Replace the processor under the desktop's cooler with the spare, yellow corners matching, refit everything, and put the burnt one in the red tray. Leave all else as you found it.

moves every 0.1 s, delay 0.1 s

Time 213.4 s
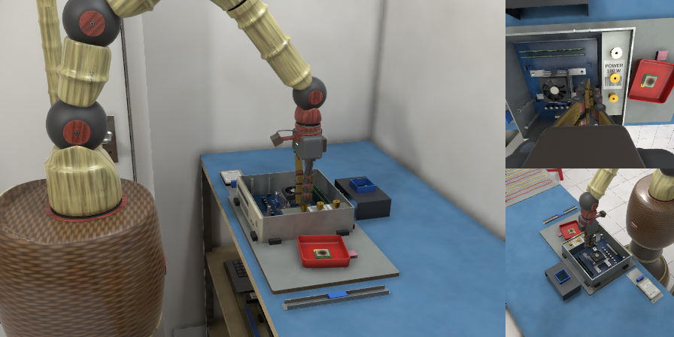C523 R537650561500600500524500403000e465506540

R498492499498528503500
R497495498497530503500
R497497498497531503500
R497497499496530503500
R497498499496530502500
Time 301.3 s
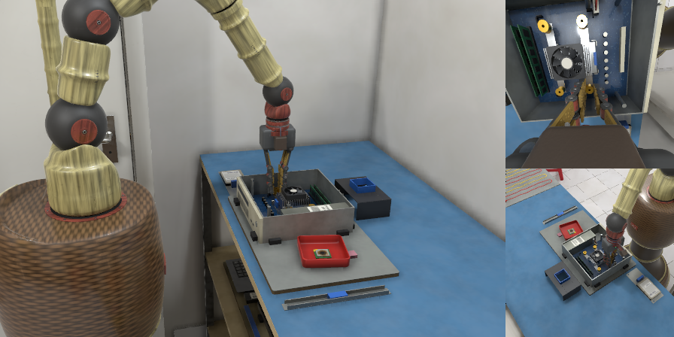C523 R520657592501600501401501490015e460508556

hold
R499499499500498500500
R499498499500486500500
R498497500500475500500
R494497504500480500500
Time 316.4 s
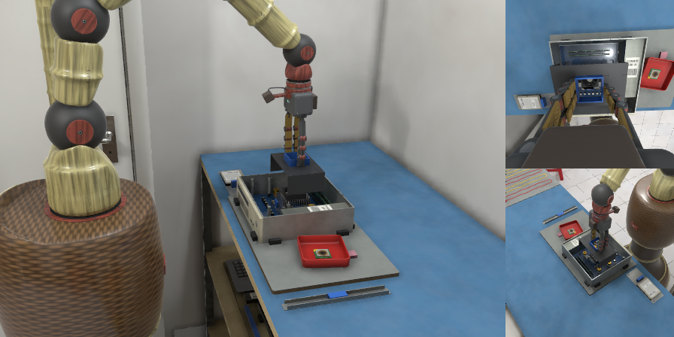C523 R532629580502600501525500403054e453498544

hold
hold
hold
hold
R500499499
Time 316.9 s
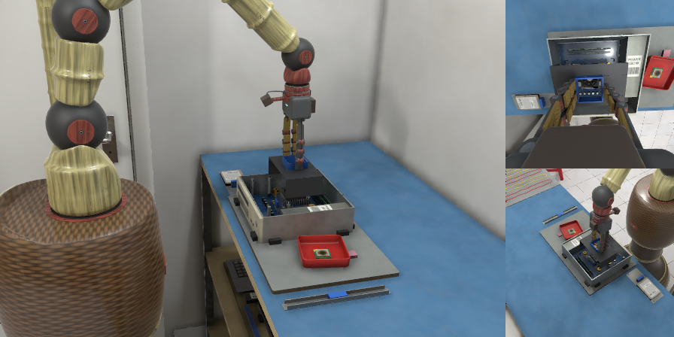C523 R531630580501600501525500403054e453498544

hold
hold
hold
hold
R499512499
R499525499
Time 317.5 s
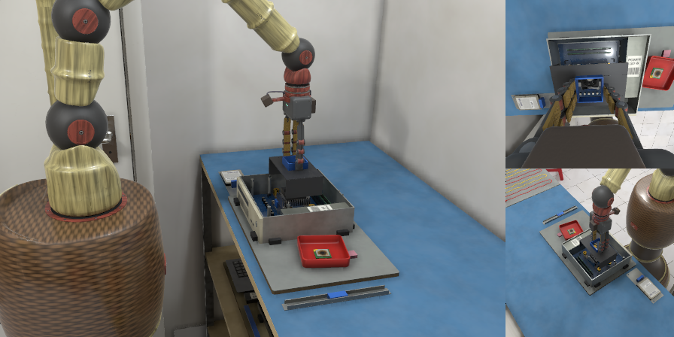C523 R531630580501600501525500403054e453498544

R499528498
R499522498
R498516498
R498512499
R499509499
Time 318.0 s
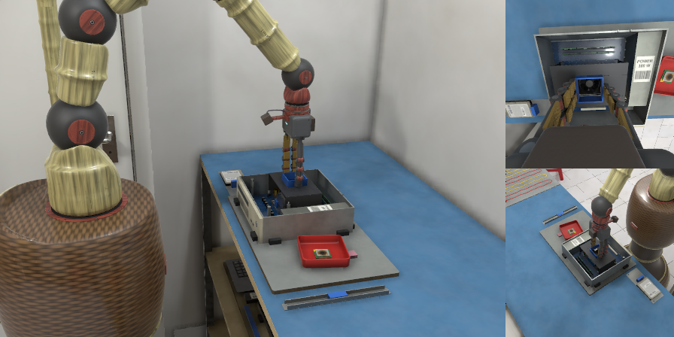C523 R531643580501600501525500403054e459503547

R499507499
R499504499
R499503498
hold
hold
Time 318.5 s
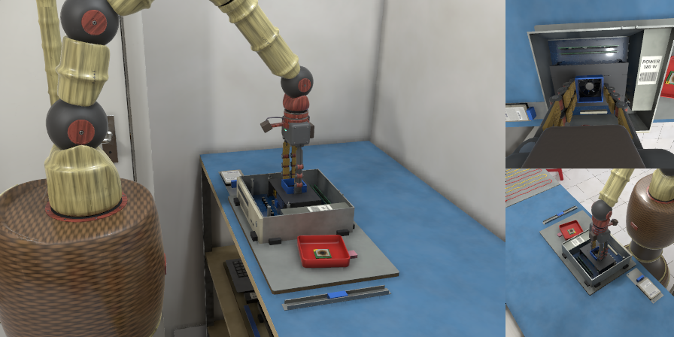C523 R531648580501600501525500403054e461505548

R499499499
hold
R499499499500500500514
hold
hold
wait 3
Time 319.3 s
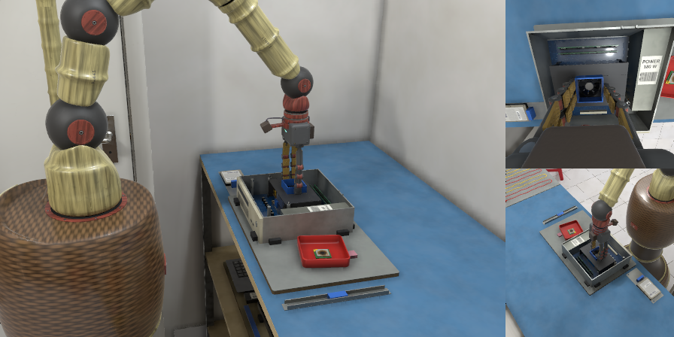C523 R531648579501600500525500403058e461505548

hold
hold
R499496499
R499488499
R499477500500500500460
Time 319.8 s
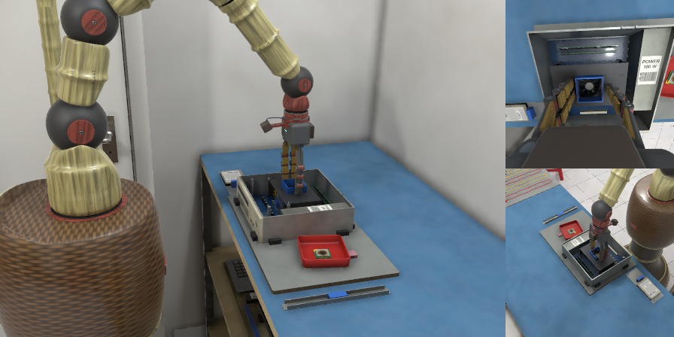C523 R531647579501600500525500403068e461505548

R496468503500500500460
R490466508500500500460
R481473519
R471483529
R467493535500500501460
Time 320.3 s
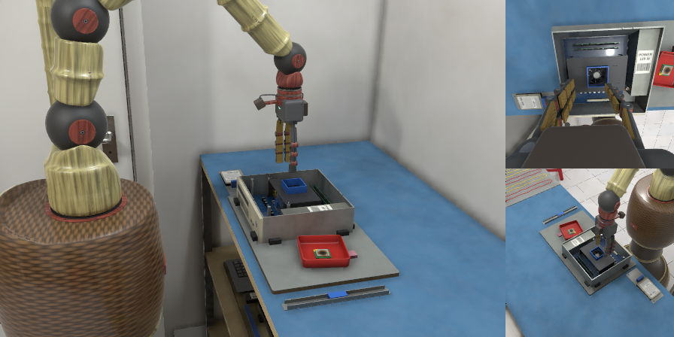C523 R525633586502600500525500403062e452498546

R466499536500500501465
R466504535
R466506534
R466509533
R467513533
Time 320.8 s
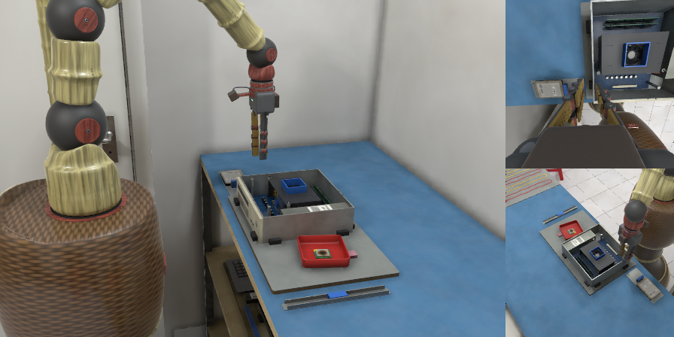C523 R507634605501600499524499403024e445497553

R469520531
R472526529
R478533522
R484536515
R491533508
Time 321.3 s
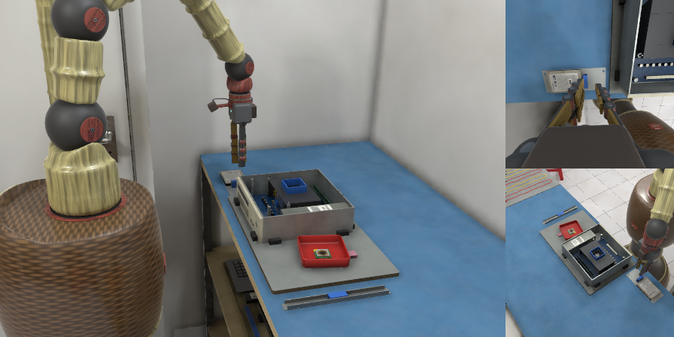C523 R492649621501600499525499403024e443502565

R495526503
R498514500
hold
hold
hold
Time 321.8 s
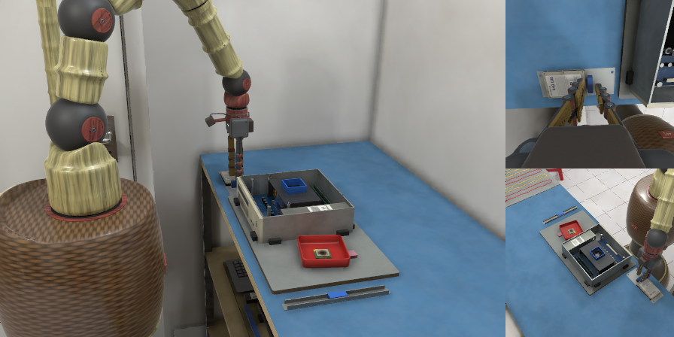C523 R491658623501600500524500403024e447508571

R500500498
R500502498500499500500
R500506498
R499508499501500500484
R499508499
